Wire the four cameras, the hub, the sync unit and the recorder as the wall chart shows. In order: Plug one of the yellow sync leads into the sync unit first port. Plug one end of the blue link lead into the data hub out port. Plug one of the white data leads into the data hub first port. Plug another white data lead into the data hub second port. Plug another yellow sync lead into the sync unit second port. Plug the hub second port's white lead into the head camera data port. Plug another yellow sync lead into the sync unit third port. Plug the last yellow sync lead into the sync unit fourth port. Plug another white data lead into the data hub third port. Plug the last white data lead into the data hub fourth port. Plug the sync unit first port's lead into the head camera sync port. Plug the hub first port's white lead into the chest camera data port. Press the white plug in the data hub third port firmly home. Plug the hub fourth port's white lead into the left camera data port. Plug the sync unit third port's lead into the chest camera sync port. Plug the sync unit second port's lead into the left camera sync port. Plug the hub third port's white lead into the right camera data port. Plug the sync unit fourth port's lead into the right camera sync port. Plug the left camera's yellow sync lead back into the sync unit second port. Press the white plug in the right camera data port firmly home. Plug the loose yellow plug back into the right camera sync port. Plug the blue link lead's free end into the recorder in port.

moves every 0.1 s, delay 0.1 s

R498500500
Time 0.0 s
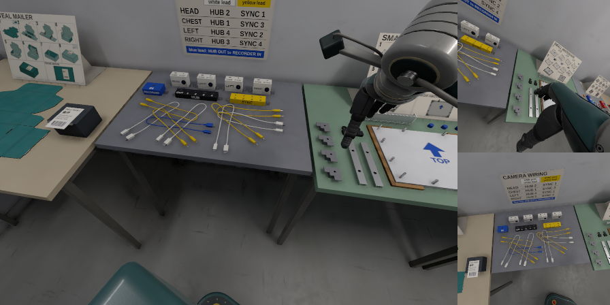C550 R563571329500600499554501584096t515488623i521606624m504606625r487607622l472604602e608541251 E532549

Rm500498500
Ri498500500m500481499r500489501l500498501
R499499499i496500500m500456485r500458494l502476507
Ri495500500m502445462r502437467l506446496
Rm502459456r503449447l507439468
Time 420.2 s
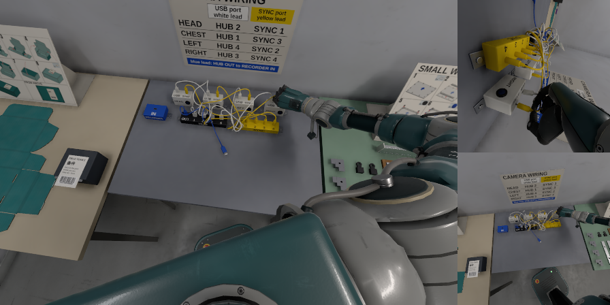C566 R554661387501545589400498501000t518538606i520553608m507543570r490540562l479539556e603582290 E482565

R500502498m500500497r500500497l500500498
R500504498m500500497l500500498
R500508497t501508496m500500497r500501497l500501498
R501511496500500499500
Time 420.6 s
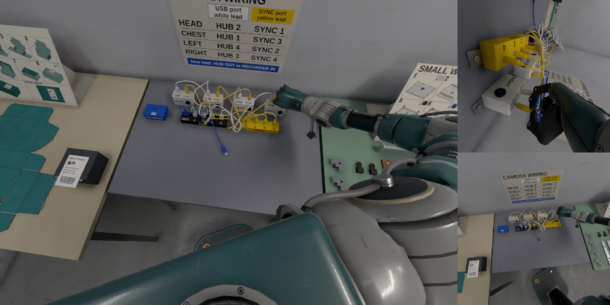C566 R554661388500545589400498501000t518538605i525551608m507543565r490540559l479539553e603582291 E482565

R502513496i496493496m500501498l500501498
R502514496r500501498
R502515495
R502515495
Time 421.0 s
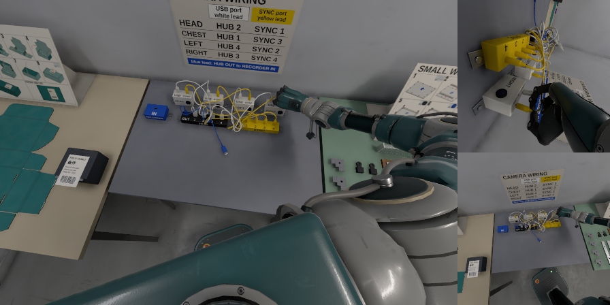C566 R554662388500544590400497501000t517538604i524550608m507544564r490541556l479540551e603584292 E482565

R503513495m500501499r499502499l500501500
hold
hold
hold
R503512495t502507498i496495496m500500501r500500501
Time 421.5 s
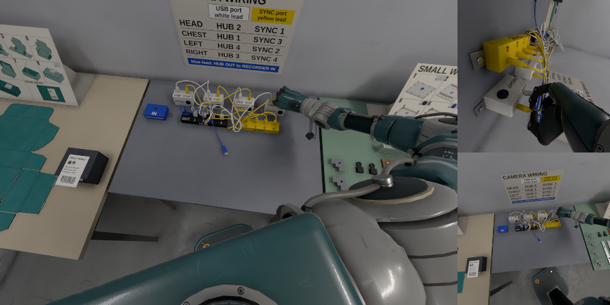C566 R554662389500544590400497501000t517538604i524550607m507545563r490543556l478541551e603584292 E482565

R503511495t501500500i495503499m500499505r500499502l500499501
R502509495t501493502i495511500m500501507r500498505l501498506
R501504497t503497502i499505500m500499509r500498508l501498507
R499498497t502493502i499508500m499499509
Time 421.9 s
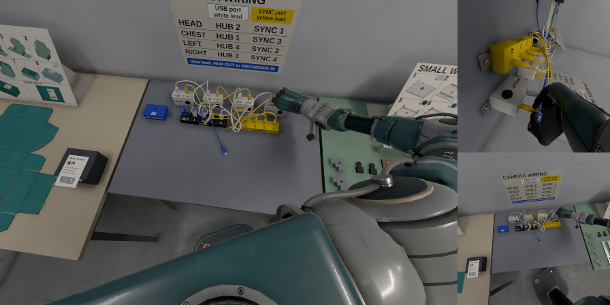C566 R554664387501545589400498502003t517534606i518560608m507545570r490541561l479539556e602584291 E482565

R499493497t500491501i498511499m499499507r500499505l500500504
R499492497t499485500i497518498m499500505r500500502l500500502
R498491498t498484503i496524500
R497492498t497484509i496528507
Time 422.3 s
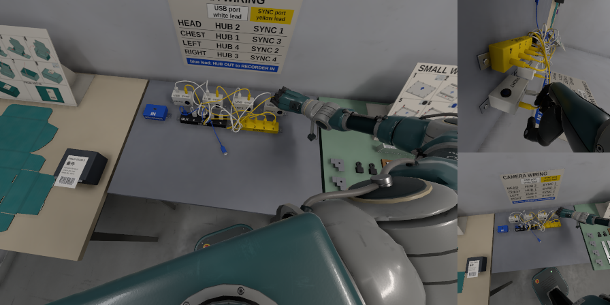C566 R554662386501545589400499502024t517521607i517575607m506544578r490540566l479539560e603582290 E482565

R497492498t498489508i496524507m500499499
R497494497t498494505i498516506m500500499
R498494497i499507503m500500498
R498495496i500502502m500500498
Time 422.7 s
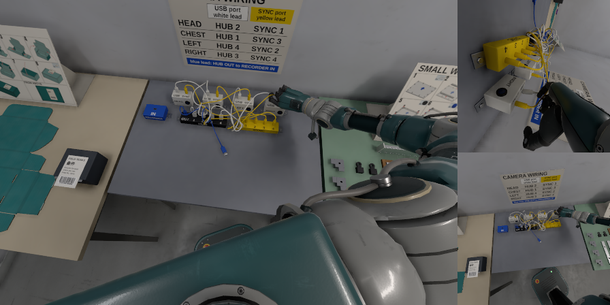C566 R554660386501545589400499501045t514510615i514597616m506543576r490540566l479539560e604581289 E482565

R498495495t501499500i500498501
R498495494i500496501
R499494494i500494500m500500499
R499494493i500494500
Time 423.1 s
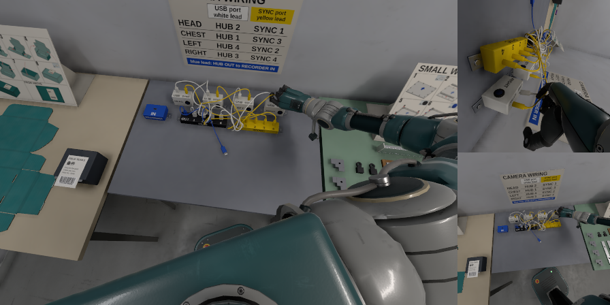C566 R554659385501545589400499501044t515509615i514592618m506543575r490540566l479539560e605580288 E482565

R499495492i500495499
R498495490i500497499
R498493489t500503496i500496496e505491498
R498491486t501509491i501492490
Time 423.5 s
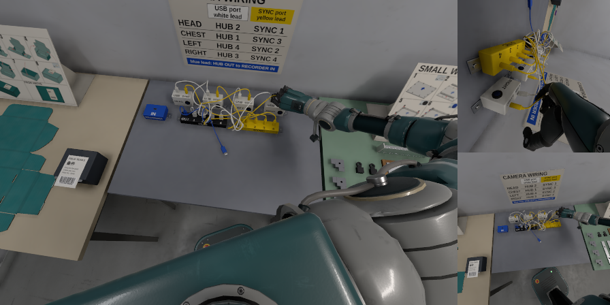C566 R554657382501545589400499501040t515509615i515584617m506543574r490540566l479539560e606579286 E482565

R498489484t502512492i501490491
R497487480t502511495i501492494
R496483477t501510499i500493497
R495478475t501508500i500495497
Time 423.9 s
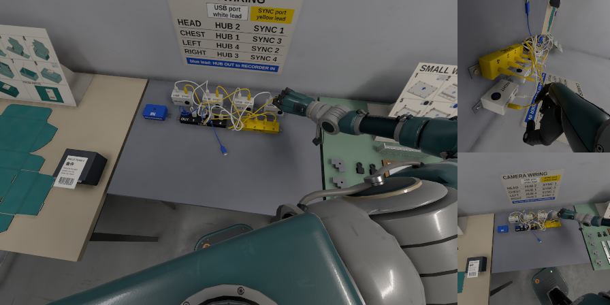C566 R554654375502545589400500502020t517523607i517573612m506543574r490540566l479539560e610572281 E482565

R494476474
R492475475i500497494
R491475476t500499500i500497493
R490477479t500499500
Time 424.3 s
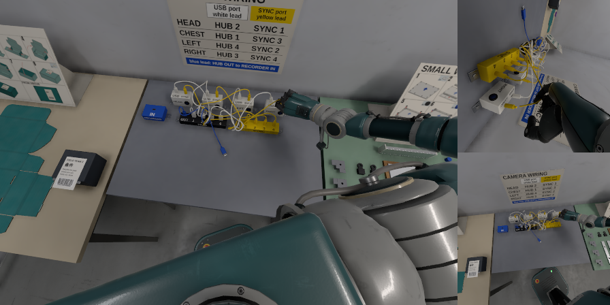C566 R555650369503546589400501503015t517529607i518573614m506543574r490540566l479539560e612567278 E482565

R491482483t500500499
hold
R490484485t500501500i498498493
hold
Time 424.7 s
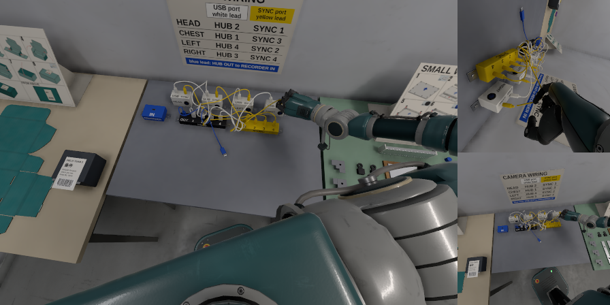C566 R555648367504545589400502504015t517528606i519573614m506543574r490540566l479539560e612564277 E482565

hold
hold
R489484485t499498500i496507500
Rt500501498i497503499m500500498r500500499l500500498e501495500
Rt500500499i497503492m501500500r500500501l501500500e502496499
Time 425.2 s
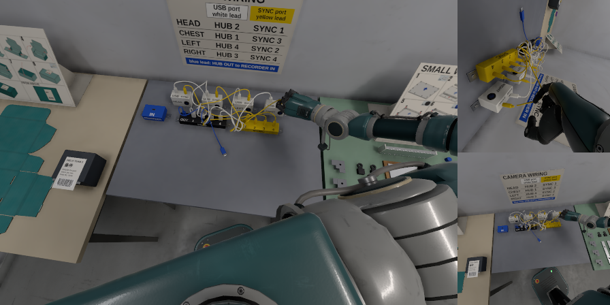C566 R555648367504545589400502504017t517528606i519577617m506543574r490540566l479539560e612564277 E482565

Rt500501500i497496490m500500501r500500501e503499499
Rt500500501r500500501l500500501e503500499
Ri497495492e504498498
Ri498496493e503498498
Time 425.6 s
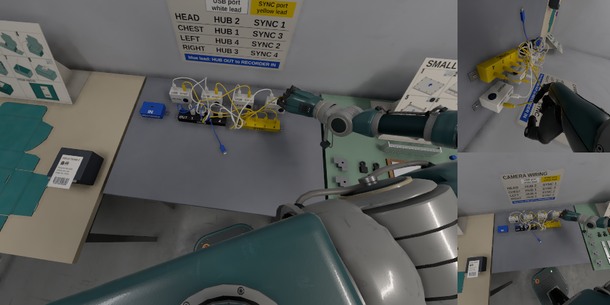C566 R555641367505546589400503504016t517529606i519575615m506543575r490540566l479539560e614558276 E482565

Re503499497
Rt500496500e502499497
Re502499497
R489484486e501498498
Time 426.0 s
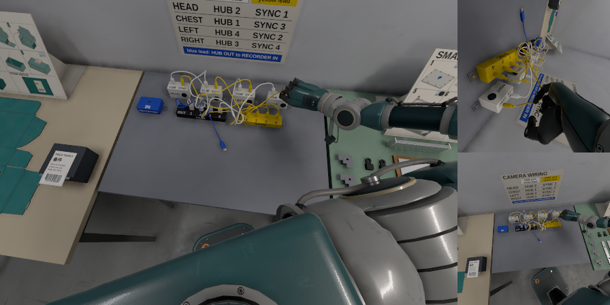C566 R555634367505546589400502504018t517526606i519574615m506543575r490540566l478539560e614552276 E482565

Rt500500499i497507500e501498498
Rt500505499i497502499m500500498r500500498l501500498
Rt501508498i499497499m500500497r500500497l501500497
Rt501509498i501492498m500500497r500500497
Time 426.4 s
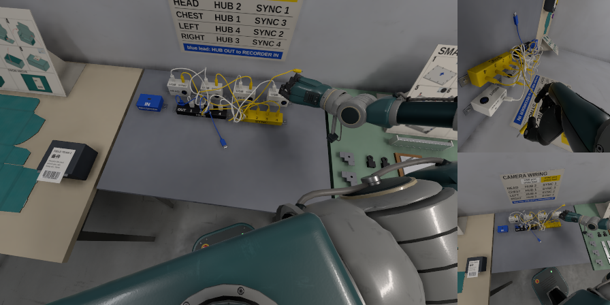C566 R554627367502544590400500502018t517528605i516577614m506543574r490540565l479539559e616548279 E482565

Rm500500497r500500497l501500497
Rt500503499m500500497r500500497
Rt500503499i500496496m500500497r500500497l501500498
R498498492t499493503i500495496m500500504r500500504l500500504
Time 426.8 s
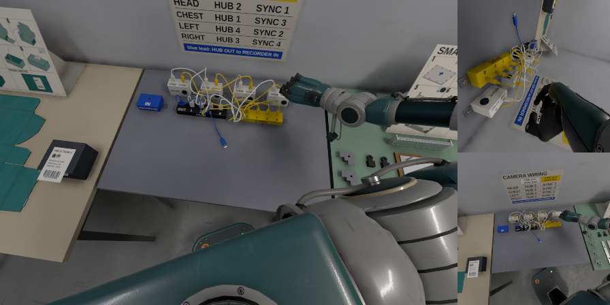C566 R553629368501545589400499502006t518536603i517569611m506543569r490540561l479539555e616550279 E482565

R497498485r500500503l500499503
R496499481r500499503l500500502
R496499481r500500502l500500501
R497499486
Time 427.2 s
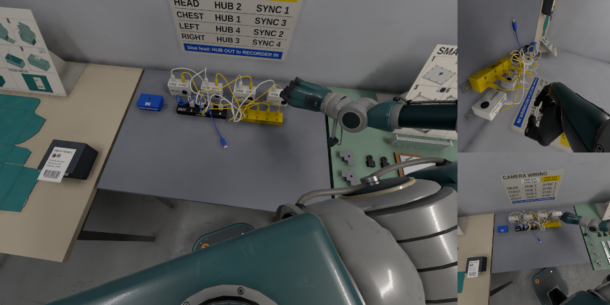C566 R553628362501545589400499502011t517528607i517566608m506543574r490539565l479539558e616546278 E482565

hold
Rl500500501
R499499499
hold
hold
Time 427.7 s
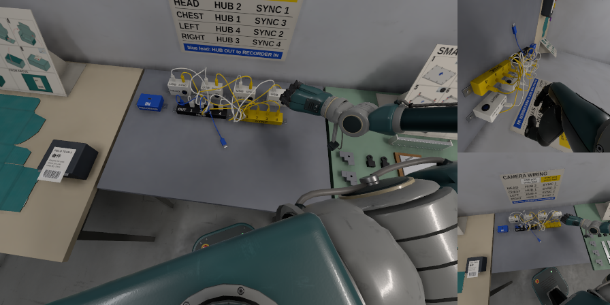C566 R552628361501545589400499502011t517528607i517566608m506543574r490540566l479539560e616545278 E482565

hold
R498499498
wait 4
R498502500498501501500
R498506502496502502500
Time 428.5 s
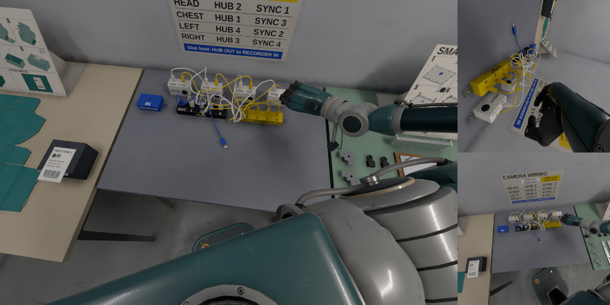C566 R552628361501545589400499502011t517528607i517566608m506543574r490540566l479539560e616545278 E482565

R497511504493503503500
R496516506490503503500
R493520508486504505500
R490523509483505506500
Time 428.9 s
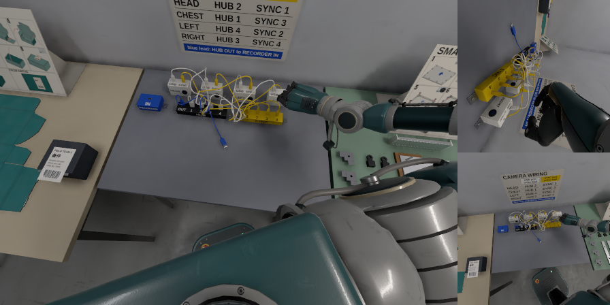C566 R551636363502558582400494507011t517528607i517566608m506543574r490540566l479539560e616552279 E482565

R485524509481505507500e494528510
R479525509479505507500e490527517
R472523510477505508500e486526522
R465520509475504507500e483527525
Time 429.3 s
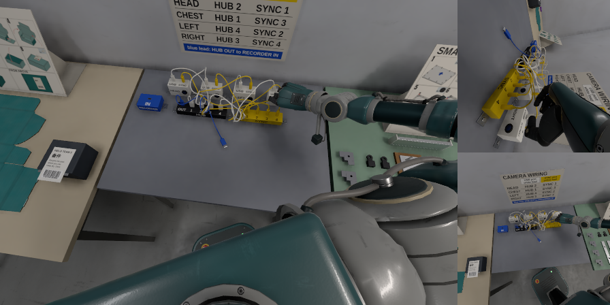C566 R545646367501577564402488516011t517528607i517566608m506543574r490540566l479539560e613560283 E482565

R460515508474503507500e479525528
R457509508473503505500e475521532
R454501507473502504500t501501500e471516536
R452497504473500501500e468512537
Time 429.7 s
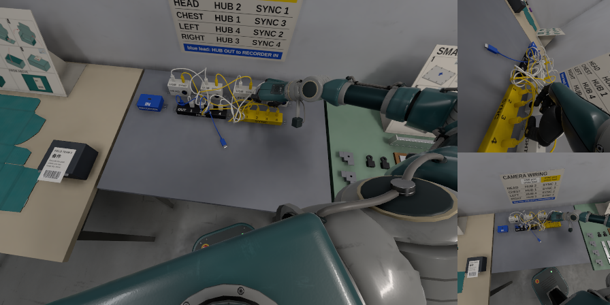C566 R527653370495596527404488526012t517528607i517565608m506543574r490540566l479539560e602572298 E482565

R450496495473495498500t501501499e463506540
R447500479472487495500e457503541
R447501464473478495500t501502499e454500539
R447496456475473496500t503505497e451496537
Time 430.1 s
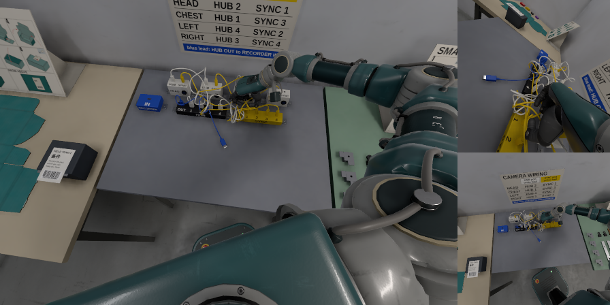C566 R511653364499600493402500517016t513523610i517565608m506543574r490540566l479539560e590573310 E482565

R449488455478473498500t509510493e451492534
R451481456481475499500t515516489e454489529
R465479467485478498500t510513489e460488522
R484481480487481499500t502503498e467489516
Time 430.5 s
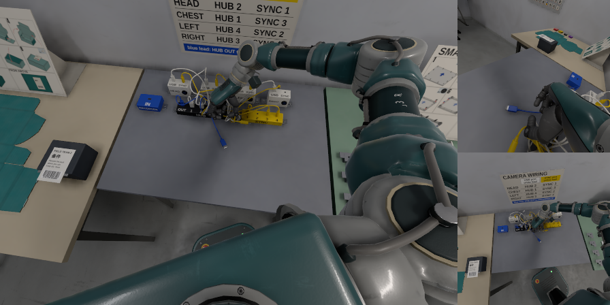C566 R494646347513593464403504476008t520531603i517565608m506543574r490540566l479539560e569568326 E482565

R493483487490485500500t498498503e472490513
R494486491493489500500t497496504e480492508
R494489493496494500500e487495505
R496495495498497500500e492499503
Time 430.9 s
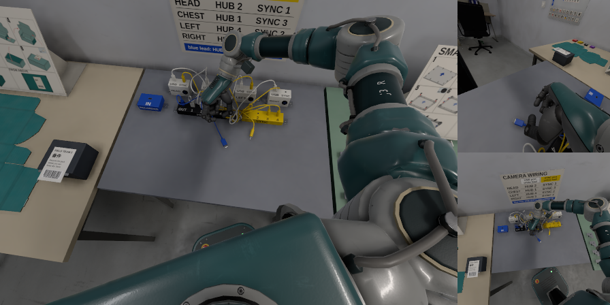C566 R491640343519588457408500460010t518529606i517565608m506543574r490540566l479539560e560564330 E482565

R498498498499499500500
hold
hold
hold
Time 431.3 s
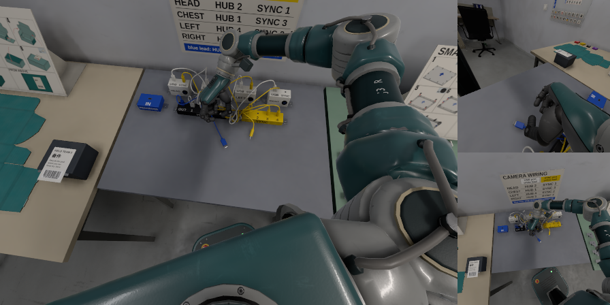C566 R491640343519588456409500459011t518529606i517565608m506543574r490540566l479539560e559564330 E482565

hold
R500500498
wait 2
R500500499
hold
R500501499
R500507499
R499514499
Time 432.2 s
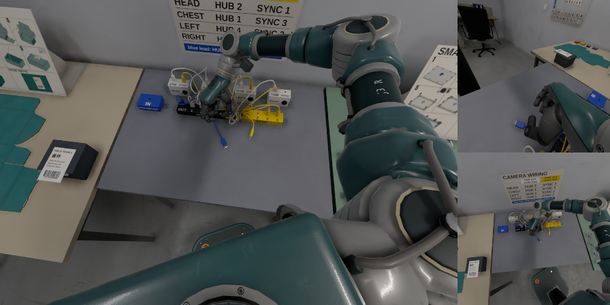C566 R491640343519588456409500460011t518529606i517565608m506543574r490540566l479539560e560565330 E482565

R499521498
R499526498
R500530498
R500530498e488516498
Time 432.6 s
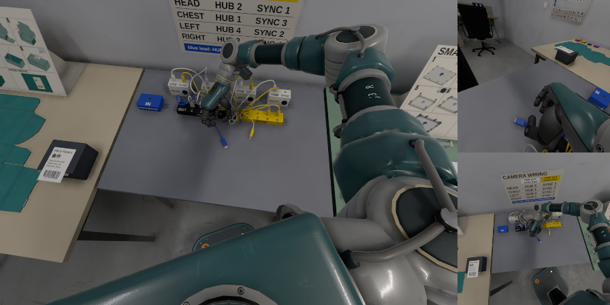C566 R491650343519588456409500460011t518529606i517565608m506543574r490540566l479539560e556572329 E482565

R500526498e489513498
R500519498
R500512498
R500506498
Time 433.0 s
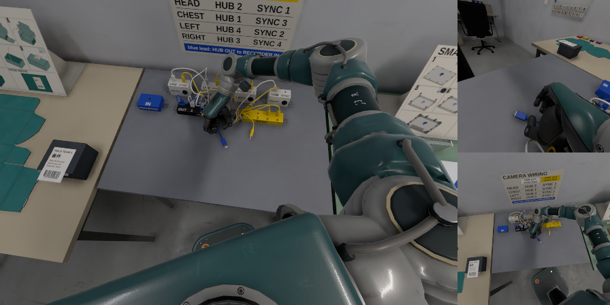C566 R492660342519588456409500459011t518529606i517565608m506543574r490540566l479539560e553576329 E482565

hold
hold
hold
hold
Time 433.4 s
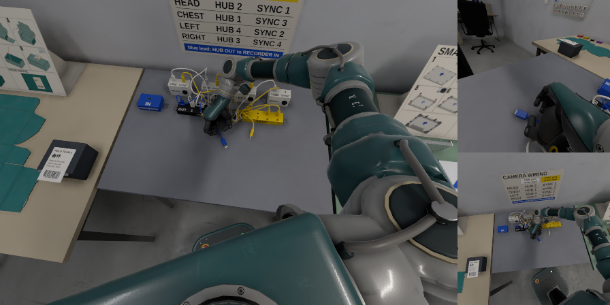C566 R492661342519588456409500459011t518529606i517565608m506543574r490540566l479539560e553577328 E482565

hold
R501503497
R503507494
R505512490
R505514490501501500500
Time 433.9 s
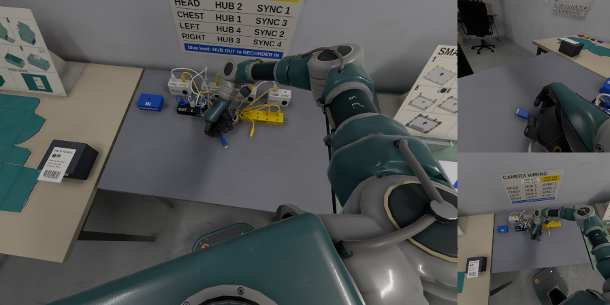C566 R493663341519588456409500459011t518529606i517565608m506543574r490540566l479539560e553577328 E482565

R503514492
R501512495
R499509497
R500508498
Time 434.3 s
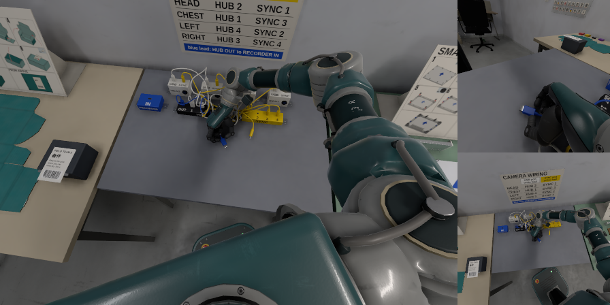C566 R494669338519588457408500460011t518529606i517565608m506543574r490540566l479539560e554580327 E482565

R500505499
R500503499
hold
hold
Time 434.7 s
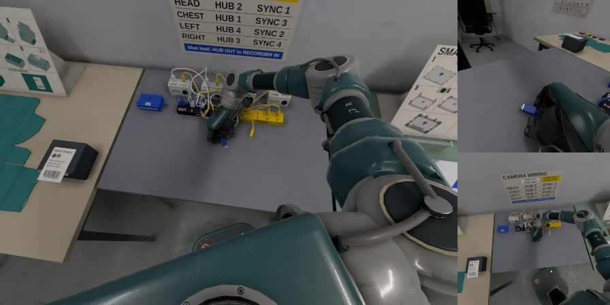C566 R494670338519588457408500460011t518529606i517565608m506543574r490540566l479539560e553582327 E482565

Rt499502500i500497500
Rt500505500i501495500
hold
Ri501495500
Rt500498500i500499500
Rt499502499i500496498m500500499r500500498l500501499
